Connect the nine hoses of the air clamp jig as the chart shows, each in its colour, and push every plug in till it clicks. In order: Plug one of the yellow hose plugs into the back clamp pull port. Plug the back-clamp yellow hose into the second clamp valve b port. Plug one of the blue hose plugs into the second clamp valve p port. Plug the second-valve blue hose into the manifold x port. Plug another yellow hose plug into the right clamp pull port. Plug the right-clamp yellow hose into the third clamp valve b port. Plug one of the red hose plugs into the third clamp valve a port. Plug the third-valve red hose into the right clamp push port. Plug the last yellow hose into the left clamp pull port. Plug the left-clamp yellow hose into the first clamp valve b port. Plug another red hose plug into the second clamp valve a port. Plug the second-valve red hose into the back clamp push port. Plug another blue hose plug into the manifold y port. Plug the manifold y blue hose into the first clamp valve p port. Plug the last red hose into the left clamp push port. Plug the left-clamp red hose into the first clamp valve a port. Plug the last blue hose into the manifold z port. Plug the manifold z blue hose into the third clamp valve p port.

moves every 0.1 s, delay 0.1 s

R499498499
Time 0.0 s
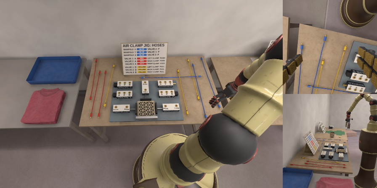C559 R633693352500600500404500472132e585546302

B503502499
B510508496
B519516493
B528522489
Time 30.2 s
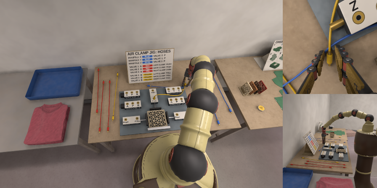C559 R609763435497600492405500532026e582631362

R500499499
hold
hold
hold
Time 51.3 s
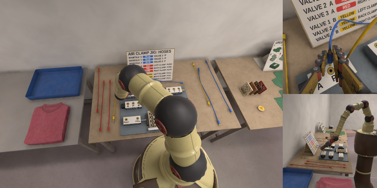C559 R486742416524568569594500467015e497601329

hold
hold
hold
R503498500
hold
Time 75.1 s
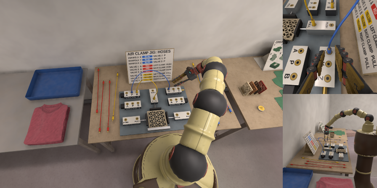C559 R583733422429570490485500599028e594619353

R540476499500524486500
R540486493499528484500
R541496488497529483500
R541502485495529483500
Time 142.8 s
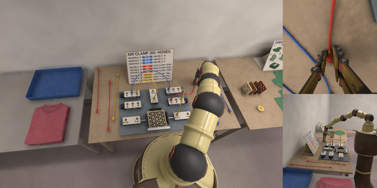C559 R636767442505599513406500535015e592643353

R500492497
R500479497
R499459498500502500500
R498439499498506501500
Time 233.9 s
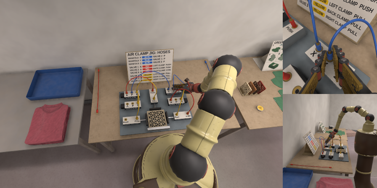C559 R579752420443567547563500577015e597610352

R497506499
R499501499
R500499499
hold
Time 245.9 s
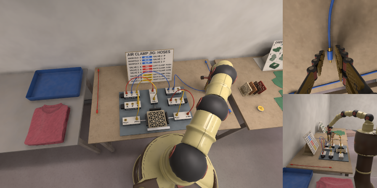C559 R656766419514599496521501598028e603631353

R499500498
hold
hold
R499500498500500500472
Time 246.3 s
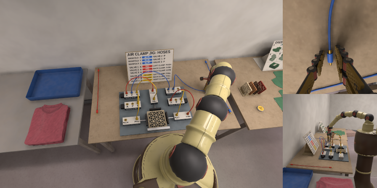C559 R657767420514599497521500598028e603631353

hold
hold
hold
hold
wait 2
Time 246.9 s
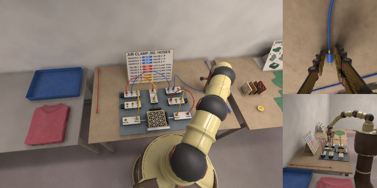C559 R657767420514599497521500598016e603631353

hold
hold
hold
R499491498
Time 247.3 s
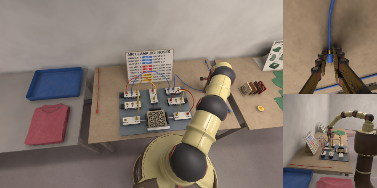C559 R657767420514599497521500598015e603631353

R498478498
R496458501500499500500
R491441503500498500500
R485433505500496501500
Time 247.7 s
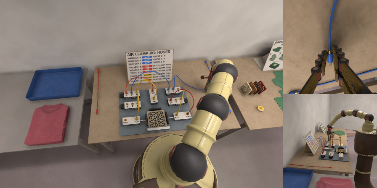C559 R655757420514599497520500598015e601617352

R479431507499494502500
R475432510499491504500
R472433512499488505500
R470435513500485506500
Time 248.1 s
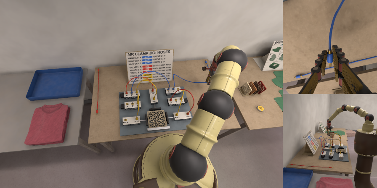C559 R647729424512599499510500599015e595595350

R468436513499482507500
R464437513499479509500
R461439513498477509500
R458441512497476509500
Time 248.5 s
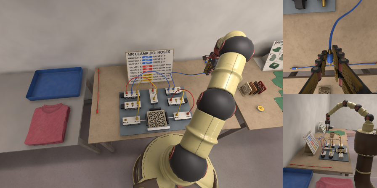C559 R632701430501600500479500598015e589581347

R454444510496476510500
R448449506496476510500
R443453503496476509500
R439460498495476508500
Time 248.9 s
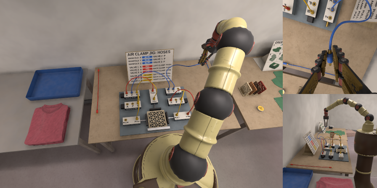C559 R614683434491599495451500587015e580573347

R435466495494476508500
R433472492493476507500
R431478489492476507500
R431483487492476506500
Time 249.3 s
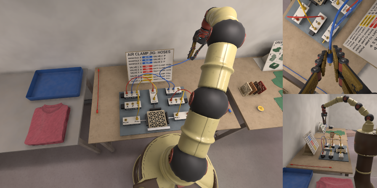C559 R588670432486597482425501566015e568568348

R430488485492476506500
R430492483491476505500
R430497481491476504500
R430500480491476504500
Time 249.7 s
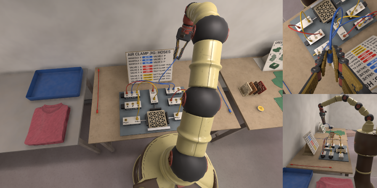C559 R560666426488594467407501536015e554568350

R431503479490476503500
R432506478490476502500
R433510478490477501500
R435513477491477500500
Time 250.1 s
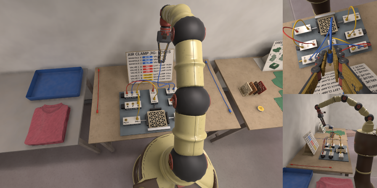C559 R532669419500588452400501502015e537572353

R437518476491477499500
R440524476491476499500
R444531475491476498500
R450538475492477497500
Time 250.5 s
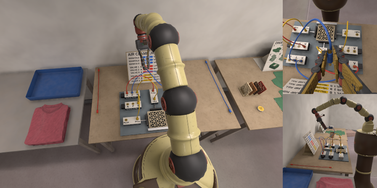C559 R507678410519581444405501468015e517582354

R457545475493477497500
R465551475494478497500
R473556474494480497500
R480558474496483497500
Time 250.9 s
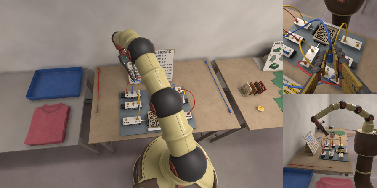C559 R488701399544572447423500437015e499597354

R487561473497486497500
R495560472498489498500
R504559471499492499500
R511552473500495500500
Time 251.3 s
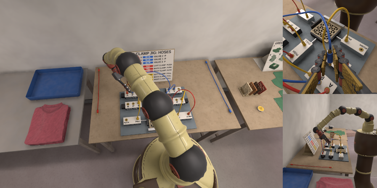C559 R485724389555568451434500425015e490612352

R517542476500497501500
R517530482
R515520487
R510511492
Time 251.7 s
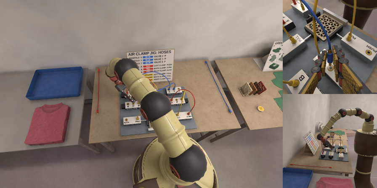C559 R491742380557568453437500423015e489616352

hold
Re496505505
hold
hold
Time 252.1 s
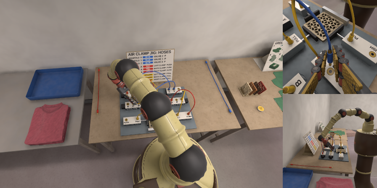C559 R492743379557568454437500423015e489616352

hold
hold
hold
R503499499
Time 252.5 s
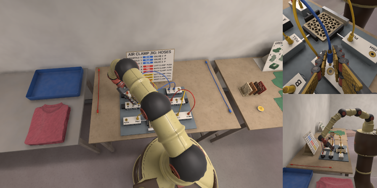C559 R492743379557568453437500423015e489616352

hold
R503499499
hold
hold
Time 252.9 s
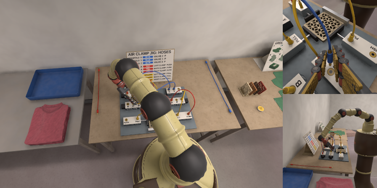C559 R492743379557568453437500423015e489616352

R497506502
R494514504
R495517503
R498514502
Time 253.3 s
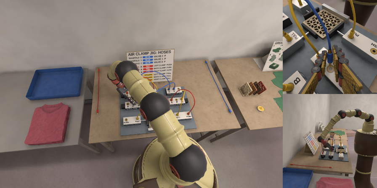C559 R490748381557568453437500423015e488623353

R500507500
hold
hold
hold
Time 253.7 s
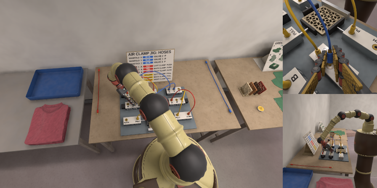C559 R490750381556568454437500423015e488624353

R501500500
R499501501
R496500503
R494499505
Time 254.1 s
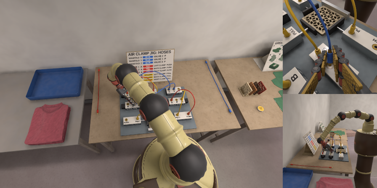C559 R489750382557567453437500423015e488626354

R492499507
R491501508
R491504508
R493507507
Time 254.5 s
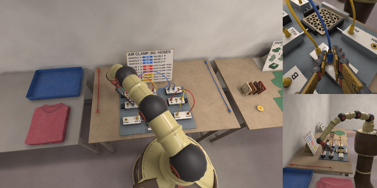C559 R486750384558566452436500423015e486631355

R497509503
R502508498
R503507496
R504506496
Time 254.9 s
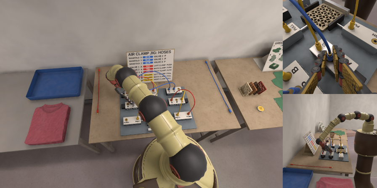C559 R486752385557567453437500423015e487631354

hold
hold
hold
R502501498
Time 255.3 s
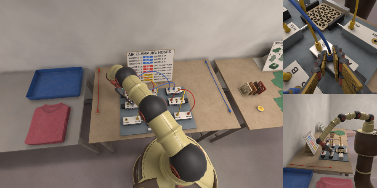C559 R486752385557568453437500423015e487631354

R502497499
R501496500
hold
hold
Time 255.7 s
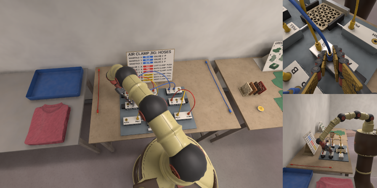C559 R487752384557568453437500423015e487630353

hold
hold
R501495500
hold
hold
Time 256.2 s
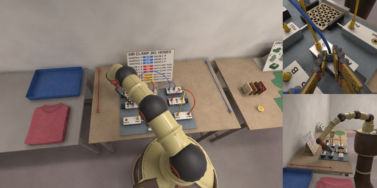C559 R487752384556568453437500423015e488629353

hold
hold
R502498498500500500500
hold
hold
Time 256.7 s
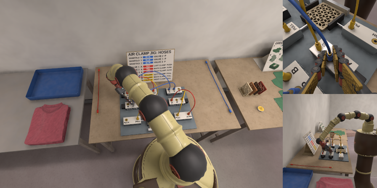C559 R487752384556568453437500423015e488629353

hold
hold
R501498499500500500500
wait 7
R501498499500500500514
R501498499500500500513
hold
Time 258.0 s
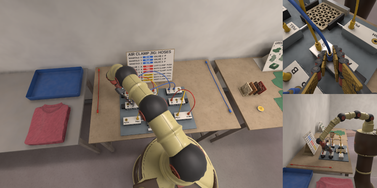C559 R487752384556568454437500423015e487629353

hold
hold
hold
R500495500
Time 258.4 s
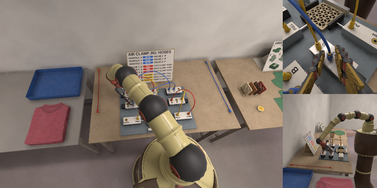C559 R486752384556568453437500423028e487629353

R493484506500500499500
R485471514
R476460520500499500500
R473456522501497501500
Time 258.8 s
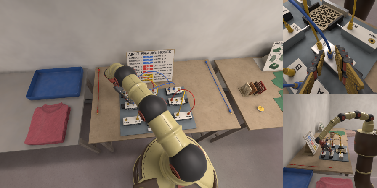C559 R482744388557568454437500423028e486628352

R475458519502490504500
R479465513504482506500
R478477505504474508500
R475487499505470510500
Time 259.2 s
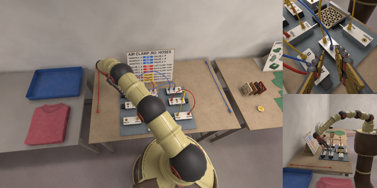C559 R472729395560573467452500412028e480615346

R473494494504468512500
R473497493502468513500
R474501491500468513500
R474503491499467513500
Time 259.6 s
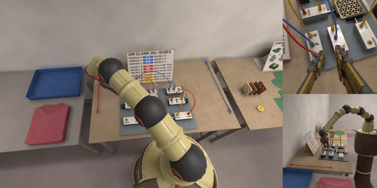C559 R460728394555584497496499400028e475598336

R474503490498467514500
R475503489496468513500
R475504488495468512500
R475505488494468512500
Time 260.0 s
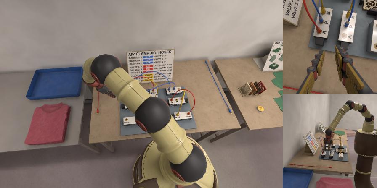C559 R447731390533593517547499412028e475587329

R475505488492468512500
R475505487490468510500
R475505487489468509500
R475505488489468508500
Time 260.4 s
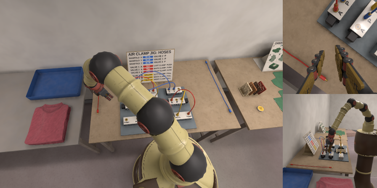C559 R437733385514598516579499438028e476584328

R476505487488468506500
R476505487487468505500
R475504486487468504500
R475505486487469503500
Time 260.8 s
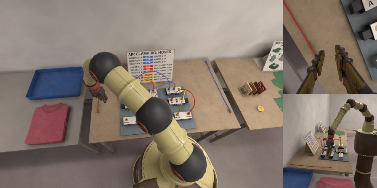C559 R426736380502600503598499481028e475588330

R472505484488472501500
R472508483490477500500
R475516484493485500500
R482524488496492500500
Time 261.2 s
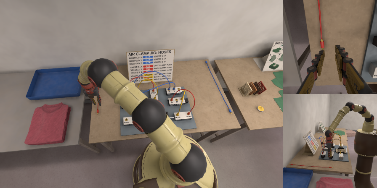C559 R415740374503599488598499518028e468599330

R491524493
R498519497
R502509499
hold
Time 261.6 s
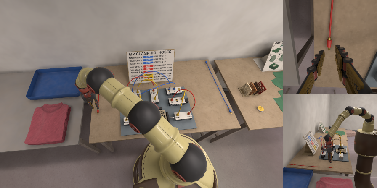C559 R411749372504599486597499523028e466608331

hold
hold
R500512502500503501500
R499526505500506501500
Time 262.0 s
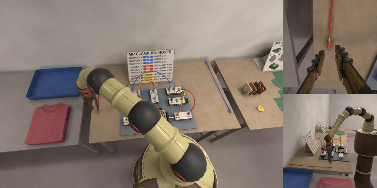C559 R411750372504599486598499522028e466609331

R501535505500507500500
R500532504500505500500
R501524501
R501515499501501501500
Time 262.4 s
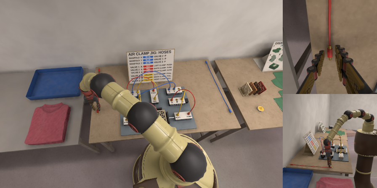C559 R411765374503599485599499514028e465622333

R501506498
R502501498
hold
hold
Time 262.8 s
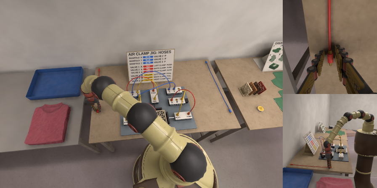C559 R410767374502599486599500514028e465623333

R501500499500500500472
hold
hold
hold
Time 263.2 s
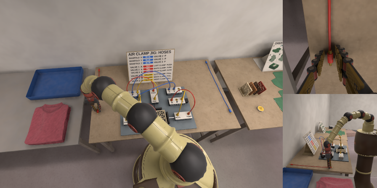C559 R410767374503599487599499513025e464624333

R501499499
hold
hold
hold
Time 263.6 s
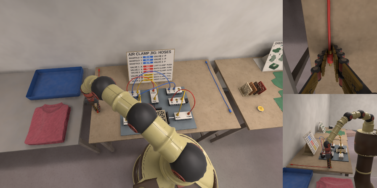C559 R410767374503599487599499514015e465623333

R501496499
R502485499
R504470499
R510450498503501501500
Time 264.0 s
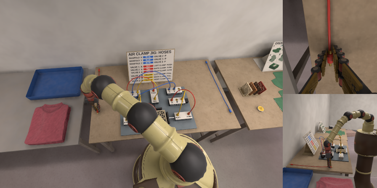C559 R412759374502599487599500513015e466618332

R517439497507501501500
R524438496512501501500
R530444495514501500500
R536451494517502500500
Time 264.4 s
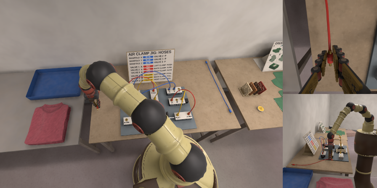C559 R420738373499600502599501512015e472588326

R540454493519503501500
R541464491518503501500
R538475491516502500500
R534484491514502499500e512485479
